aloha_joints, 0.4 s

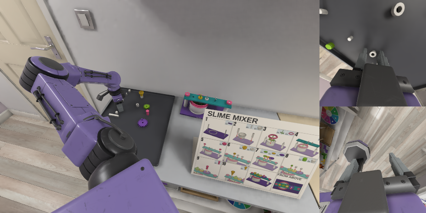R joints 170 -19 -34 129 44 -65 -31, 347 -376 240, 0 0 -100, 0 -100 0, 94. L joints 44 117 91 89 -48 -61 -25, 196 702 17, 0 0 -100, -8 -100 0, 35. Torso joints 690. Base. Head 58 46. Camera 93 69 646, 37 59 -72, 85 -53 0
[0.776, 2.048, 1.589, 1.553, -0.840, -1.064, -0.441, 0.37, 2.964, -0.331, -0.593, 2.258, 0.767, -1.137, -0.533, 1.00, 0.690, 0.000, 0.000, 0.000, 1.013, 0.808]

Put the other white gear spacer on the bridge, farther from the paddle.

[0.777, 2.046, 1.589, 1.551, -0.839, -1.064, -0.442, 0.08, 2.964, -0.331, -0.592, 2.258, 0.767, -1.136, -0.533, 1.00, 0.690, 0.000, 0.000, 0.000, 1.011, 0.808]
